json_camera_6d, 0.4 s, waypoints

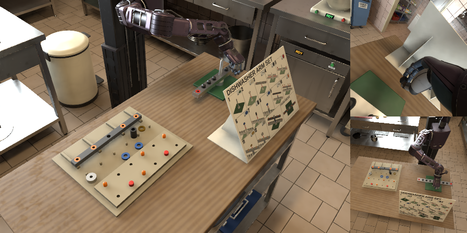R 271 -203 1387, 2 75 67, 80 39 -46, 8, tips 14 28 103, 21 52 105, 5 47 105, -9 36 47, -18 35 43. Base. Camera 913, 1 -73 -68
{"arm": {"position": [0.271, -0.203, 1.387], "rotation": [0.606, -0.537, 0.587, 0.795, 0.395, -0.460], "gripper": 0.008, "thumb": [0.014, 0.028, 0.103], "index": [0.021, 0.052, 0.105], "middle": [0.005, 0.047, 0.105], "ring": [-0.009, 0.036, 0.047], "little": [-0.018, 0.035, 0.043]}, "base": [0.000, 0.000, 0.000]}

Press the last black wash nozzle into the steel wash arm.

{"arm": {"position": [0.293, -0.272, 1.466], "rotation": [0.614, -0.531, 0.583, 0.789, 0.401, -0.466], "gripper": 0.000, "thumb": [0.014, 0.046, 0.096], "index": [0.018, 0.039, 0.100], "middle": [0.004, 0.040, 0.102], "ring": [-0.009, 0.035, 0.047], "little": [-0.018, 0.035, 0.043]}, "base": [0.000, 0.000, 0.000]}
